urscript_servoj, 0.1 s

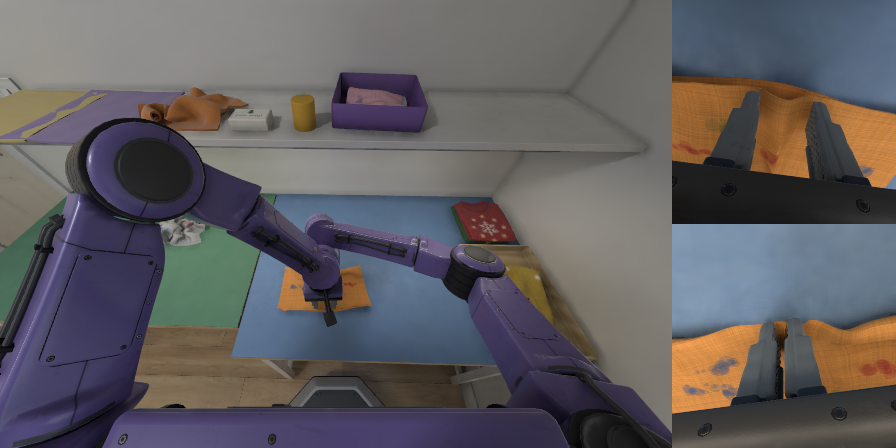R joints 68 10 93 82 -79 -103 -79, 471 37 14, 0 0 -100, 4 -100 0, 9. L joints 128 -7 34 115 -47 -32 90, 365 32 25, 0 0 -100, -4 100 0, 40. Torso joints 709. Base. Head 0 50. Camera 125 0 661, 64 0 -77, 0 -100 0
servoj([1.1846, 0.1829, 1.6246, 1.4248, -1.3778, -1.8047, -1.3744]) # right
rq_move(230) # right
servoj([2.2320, -0.1179, 0.5981, 2.0002, -0.8201, -0.5642, 1.5630]) # left
rq_move(147) # left
set_torso([0.709])
set_base([0.000, 0.000, 0.0000])
set_head([-0.0002, 0.8734])

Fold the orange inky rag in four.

servoj([1.1766, 0.1847, 1.6201, 1.4205, -1.3902, -1.7922, -1.3836]) # right
rq_move(243) # right
servoj([2.2304, -0.1137, 0.5992, 1.9975, -0.8168, -0.5697, 1.5593]) # left
set_base([0.000, 0.000, 0.0004])
